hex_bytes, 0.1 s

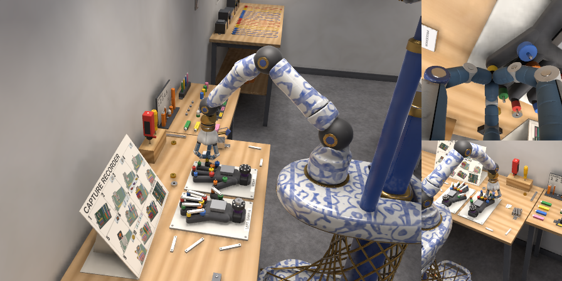R 9 953 1360, 0 100 1, -19 1 -98, 4, tips 0 -9 131, 9 5 131, -9 5 131. Base. Camera 1013, 1 54 84, 100 -3 0

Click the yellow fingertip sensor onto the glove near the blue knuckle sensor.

82B7EB78780180080EED8800800800800800800800800800800800800
